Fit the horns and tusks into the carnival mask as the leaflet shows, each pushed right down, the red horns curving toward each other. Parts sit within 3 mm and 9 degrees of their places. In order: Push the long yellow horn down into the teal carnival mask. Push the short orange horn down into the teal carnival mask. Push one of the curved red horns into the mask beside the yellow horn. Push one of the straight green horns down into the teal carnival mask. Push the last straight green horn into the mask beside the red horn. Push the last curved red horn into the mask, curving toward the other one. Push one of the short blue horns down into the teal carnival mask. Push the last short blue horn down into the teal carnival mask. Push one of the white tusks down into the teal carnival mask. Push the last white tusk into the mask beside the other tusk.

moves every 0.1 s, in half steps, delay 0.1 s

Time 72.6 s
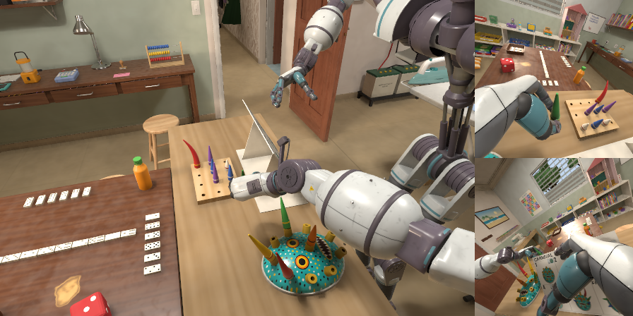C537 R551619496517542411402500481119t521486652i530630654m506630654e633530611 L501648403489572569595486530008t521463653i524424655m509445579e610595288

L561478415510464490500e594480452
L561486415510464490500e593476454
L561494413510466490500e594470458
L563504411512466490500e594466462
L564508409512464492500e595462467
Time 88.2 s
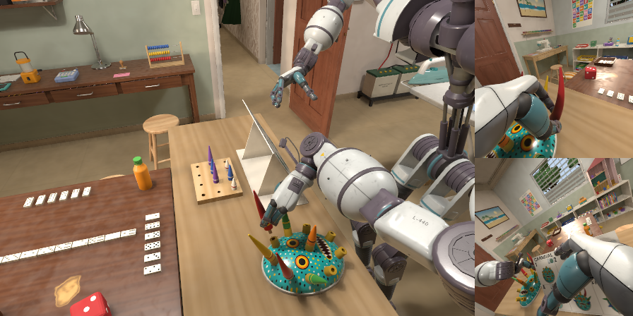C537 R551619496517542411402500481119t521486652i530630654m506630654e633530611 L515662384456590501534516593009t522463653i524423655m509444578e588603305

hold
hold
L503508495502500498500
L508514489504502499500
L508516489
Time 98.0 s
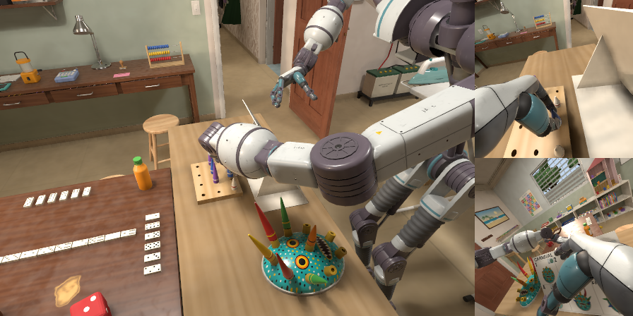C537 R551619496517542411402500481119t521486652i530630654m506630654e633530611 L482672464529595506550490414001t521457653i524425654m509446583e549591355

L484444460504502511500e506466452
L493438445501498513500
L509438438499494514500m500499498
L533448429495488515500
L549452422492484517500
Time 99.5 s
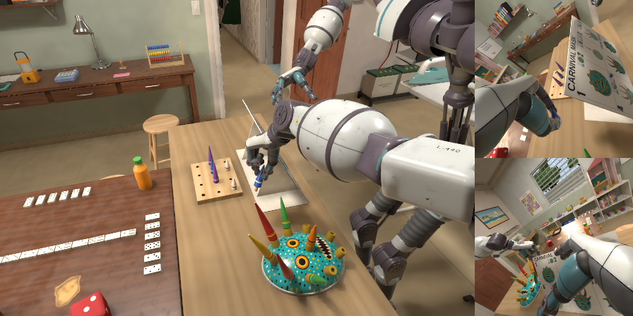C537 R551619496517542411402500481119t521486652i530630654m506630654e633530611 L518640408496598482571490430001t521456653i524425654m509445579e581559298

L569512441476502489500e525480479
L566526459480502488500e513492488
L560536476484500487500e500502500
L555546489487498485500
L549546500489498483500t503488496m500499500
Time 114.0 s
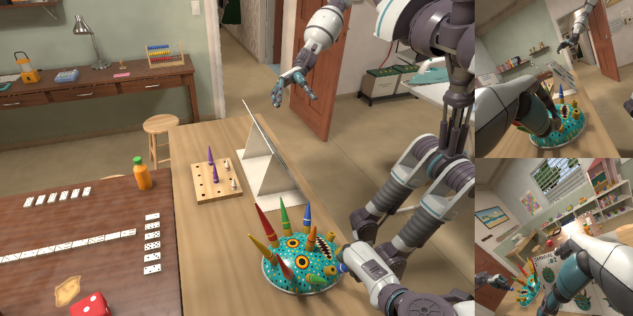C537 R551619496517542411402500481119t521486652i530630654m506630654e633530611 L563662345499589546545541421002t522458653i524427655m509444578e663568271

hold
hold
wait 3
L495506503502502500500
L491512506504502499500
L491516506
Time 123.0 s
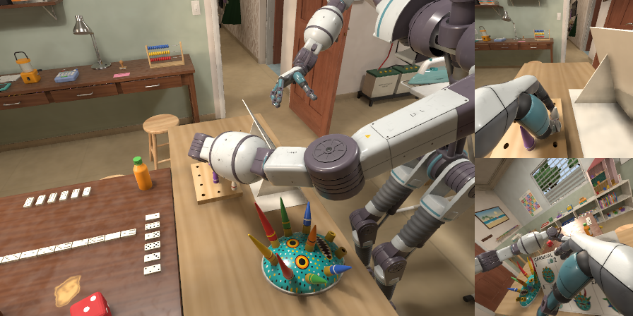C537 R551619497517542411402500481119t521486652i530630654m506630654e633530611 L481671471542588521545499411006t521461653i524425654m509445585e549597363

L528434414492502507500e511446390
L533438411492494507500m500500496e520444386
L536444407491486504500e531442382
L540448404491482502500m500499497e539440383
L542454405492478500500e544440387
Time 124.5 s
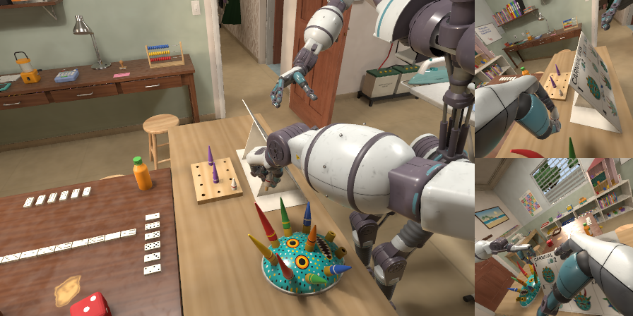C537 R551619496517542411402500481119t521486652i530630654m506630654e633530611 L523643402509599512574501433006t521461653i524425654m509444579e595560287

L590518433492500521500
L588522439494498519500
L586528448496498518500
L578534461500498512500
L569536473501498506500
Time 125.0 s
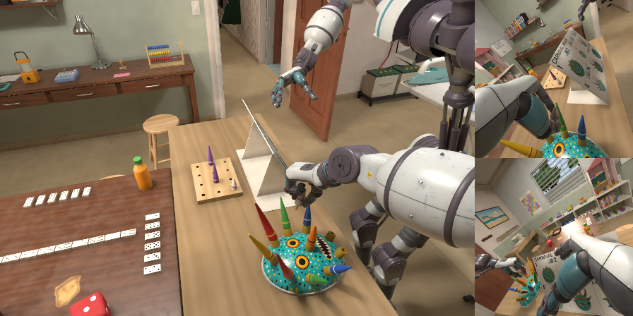C537 R551619496517542411402500481119t521486652i530630654m506630654e633530611 L542649390495600508574510434006t521461653i524425654m509444579e624566275

L561538482504496501500
L560542488506496499500e553512489
L559544492507496497500
L558546494507494497500
L558546496509494498500
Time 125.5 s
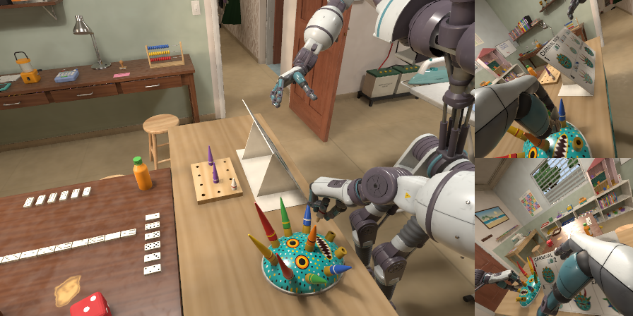C537 R551619496517542411402500481119t521486652i530630654m506630654e633530611 L558660387494599513577513437006t521461653i524425654m509444579e638570273

L558544496509494498500
L548536496507496497500
L535528497505496497500
L519516498
hold
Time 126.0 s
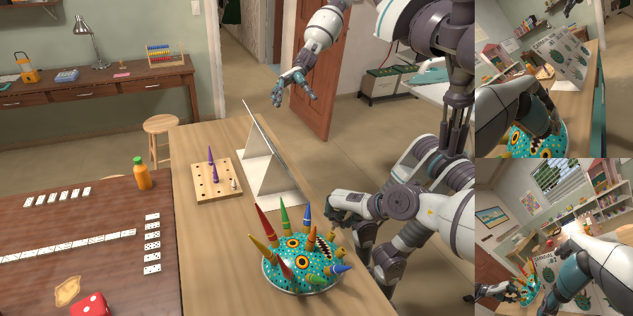C537 R551619496517542411402500481119t521486652i530630654m506630654e633530611 L569668387495598518579515441006t521461653i524425654m509444579e647573272

hold
hold
hold
L500506500
L498512500t503487496m500500499
L496516497502500502500
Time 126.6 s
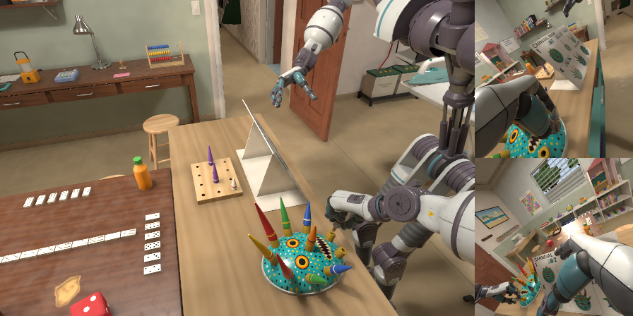C537 R551619496517542411402500481119t521486652i530630654m506630654e633530611 L568670386495598518579515441006t522461653i524425654m509444579e646573272

L495514497
L496512497
L496508497
L496506497
L498504500
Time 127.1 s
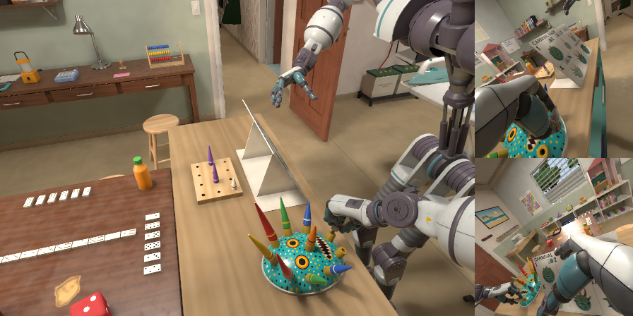C537 R551619496517542411402500481119t521486652i530630654m506630654e633530611 L567672386494598518579516441006t522461653i524425654m509444578e646575272

hold
hold
L498506498
L495512497
L495514497
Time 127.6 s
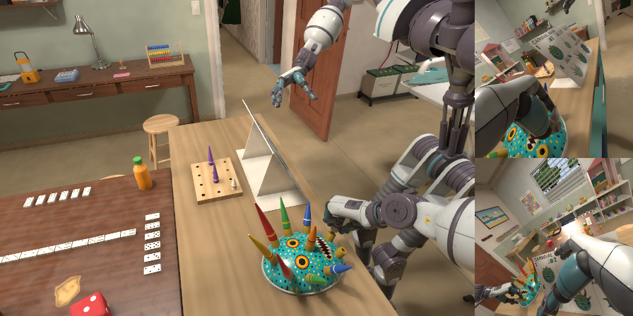C537 R551619496517542411402500481119t521486652i530630654m506630654e633530611 L567674385494598518579516441006t522461653i524425654m509444578e646575272

L495514497t501490497i501510497
Lt500497499i500503499
Lt500501500i500499500
hold
Li500499500
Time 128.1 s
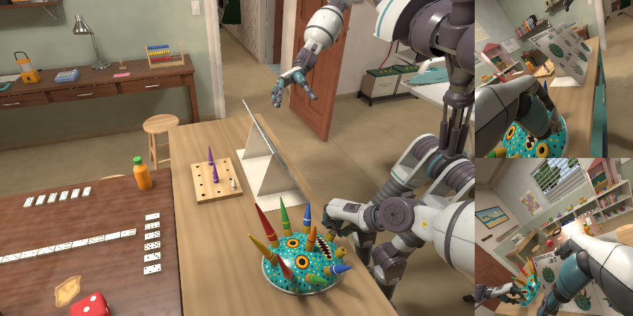C537 R551619496517542411402500481119t521486652i530630654m506630654e633530611 L566675385494598518579516441009t522463653i524423655m509444578e645576273

Lt500501500i500499500
Lt500503500i499497500
Lt500507500i499492500m500501503
Li499493500m500500505
Lt500503500m500501510
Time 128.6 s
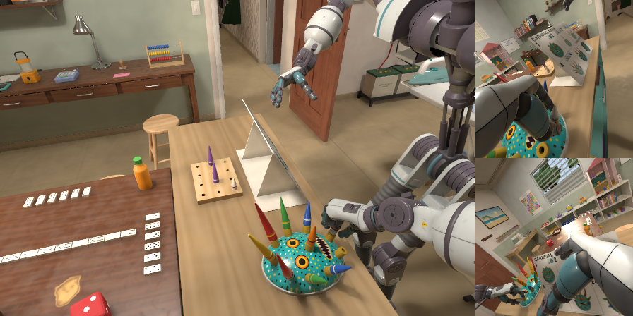C537 R551619496517542411402500481119t521486652i530630654m506630654e633530611 L566675385494598518579516441018t522469653i523416655m509445581e645576273

L498498500m500501509
L497484495496500497500m500501507
L491468492495500495500
L481448492493502492500m500500503e480460496
L470438496494506491500
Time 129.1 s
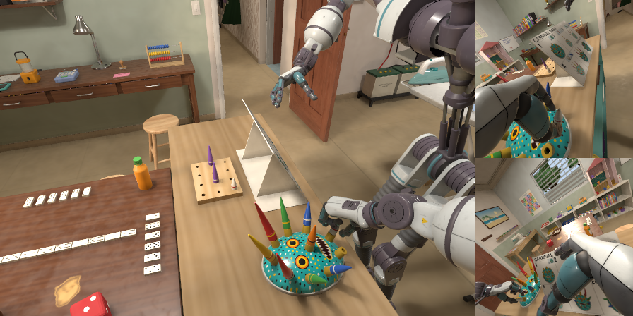C537 R551619496517542411402500481119t521486652i530630654m506630654e633530611 L565669383497599516579512440018t522469653i523415655m509446591e644572272

L449438510498512489500
L434448525502520488500m500499501
L421456535508524489500
L415458537510526492500
L412458539510526492500e404482531
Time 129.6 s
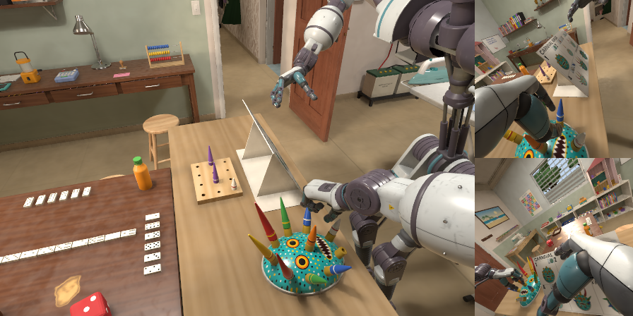C537 R551619496517542411402500481119t521486652i530630654m506630654e633530611 L548656389508598518569508428019t522469653i523415655m509446593e624563275

L412456541510528492500e409502534
L413460547512530492500
L409468555512532492500
L403472564510532492500
L406484570508534493500e383532580
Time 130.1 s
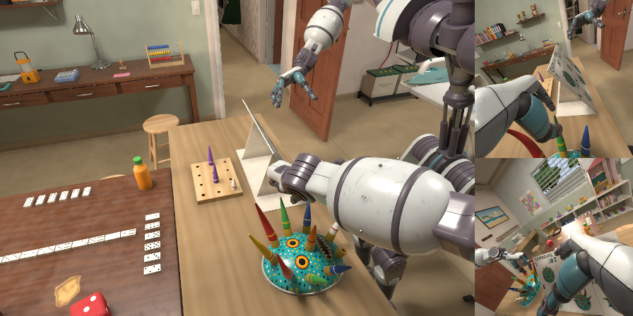C537 R551619496517543411402500481119t521486652i530630654m506630654e633530611 L523646402521595523546511412019t522469653i523415655m509445593e598567286

L410500577503536495500e381534592
L416512581500536498500e385534603
L423526584498536498500e389538612
L429534585496534501500e398534620
L437546589493534503500e406532628
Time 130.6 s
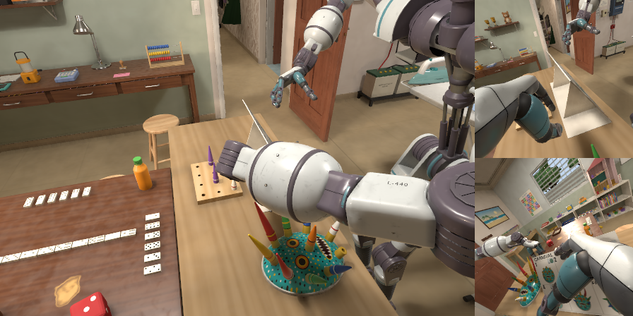C537 R551619496517542411402500481119t521486652i530630654m506630654e633530611 L503652422530594514516509402019t522469653i523415655m509445593e569576312

L440552590493532503500e415530633
L443554588493532503500e423530643
L443556588491532504500e432530651
L443552586491532506500e442524660
L448552583491532504500e453524666
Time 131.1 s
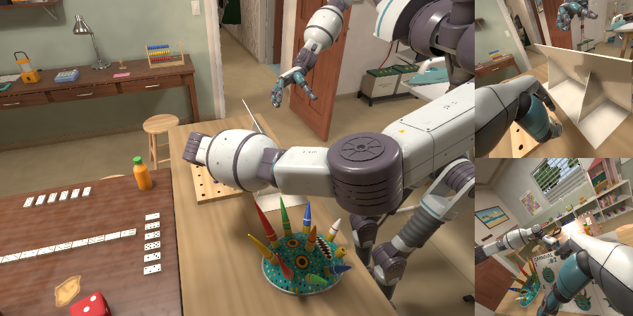C537 R551619496517542411402500481119t521486652i530630654m506630654e633530611 L489664442531595501489504401019t522469653i523415655m509445593e549584350

L455544568493526505500e467518650
L469534551493520505500
L480520527495512505500
L492508511
hold
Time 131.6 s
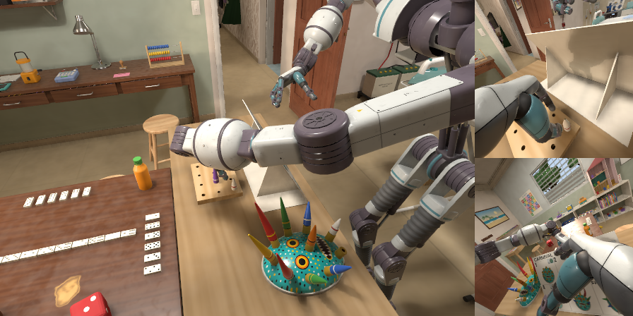C537 R551619497517542411402500481119t521486652i530630654m506630654e633530611 L481671453529596493474501403019t522469653i523415655m509445593e544588376

hold
hold
hold
hold
L498502500
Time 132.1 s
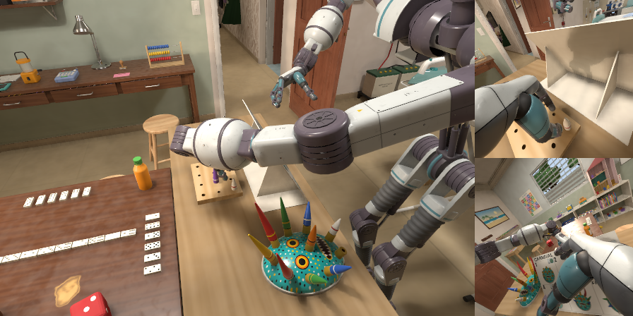C537 R551619497517542411402500481119t521486652i530630654m506630654e633530611 L481671453528596493474500403019t522469653i523415655m509445593e544588375

hold
hold
hold
L507514497
L516530493
L525550489
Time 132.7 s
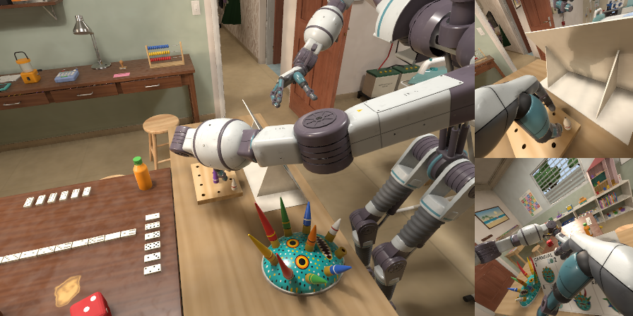C537 R551619497517542411402500481119t521486652i530630654m506630654e633530611 L482673452528596493474500403019t522469653i523415655m509445593e544589375

L527556487t500499500i500501500
L522554492t500496500i501504500e509524494
L511542496
L500520500t499496500i500504500
L502510500t499497500i500504500
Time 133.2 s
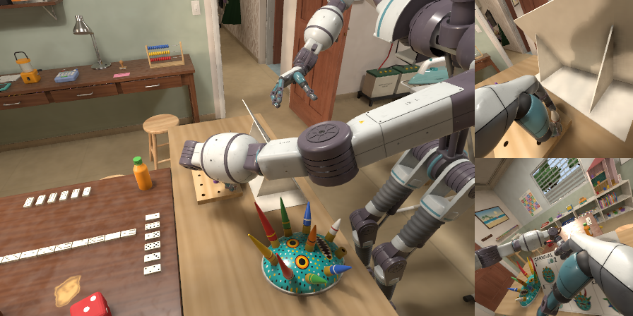C537 R551618496517542411402500481119t521486652i530630654m506630654e633530611 L486685450528596493474500403014t522466653i523418655m509445593e547595374

Lt500497500
Li500503500m500500499
Lt500501500i500501500m499500500
Lt500498500i500503500
Lt500496500i501505500
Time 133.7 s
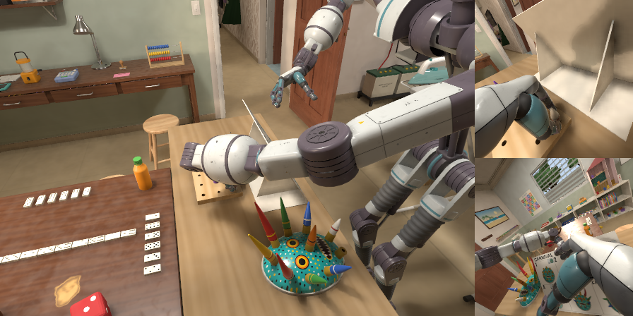C537 R551619496517542411402500481119t521486652i530630654m506630654e633530611 L486685450528596493474500403008t521463653i523423655m508445593e547595373

L500498500
L500486500t500497499i500503499m501500499
L500472498t501492498i501508497m501500496
L499464494t501487496i502513495
L501466484498498502500m500500496
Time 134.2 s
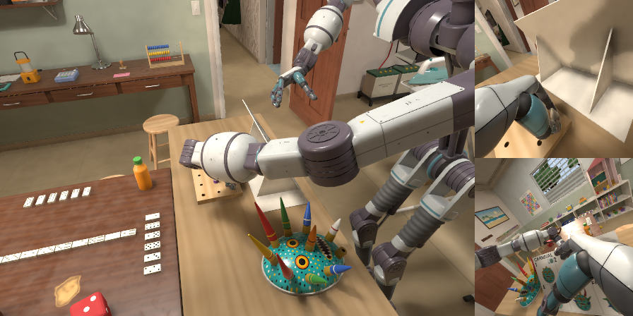C537 R551619496517542411402500481119t521486652i530630654m506630654e633530611 L487680449528596492474500403006t521461653i524425654m509445589e546593371

L503460464495498503500t501486496i502513496m500500496e497466444
L504450442495496505500m500500496e501454418
L512442423494492509500m500500496e510444394
L522438413492488511500m500500496e521438380
L533434411491482512500e534430368
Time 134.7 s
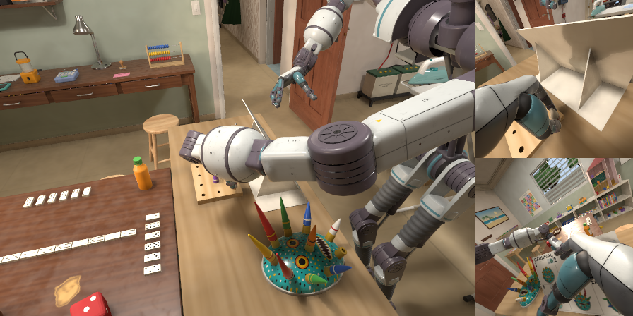C537 R551618496517542411402500481119t521486652i530630654m506630654e633530611 L490666433521597488481491402006t521461653i524425654m509445583e548580349

L545438413491478514500m500500496
L554440417490474516500
L558440418490472516500e561424376
L562446419490472516500t502487496m500499498e567424385
L566450420492476517500e573430395
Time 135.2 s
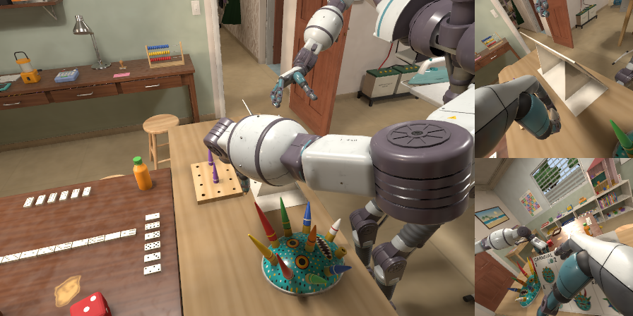C537 R551619496517542411402500481119t521486652i530630654m506630654e633530611 L503653414510598483504482402006t521461653i524425654m509445580e563562316

L575458424494484517500e580444402
L583468427497490516500e587456408
L592484433499500514500e589476416
L597492438501508513500e592488421
L603506446502518509500e590504429
